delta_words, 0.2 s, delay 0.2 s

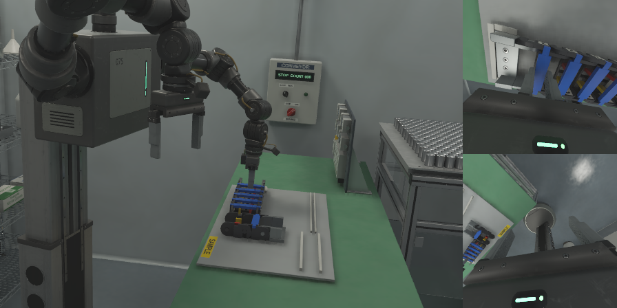R -98 278 1070, 1 100 0, -63 0 -78, 110. L 112 623 1909, -1 100 0, -12 0 -99, 21. Base. Camera 687, 2 26 97, 100 -6 0

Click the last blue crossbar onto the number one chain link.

R right 1 L down 9 tipright 1 close 21 B500500500
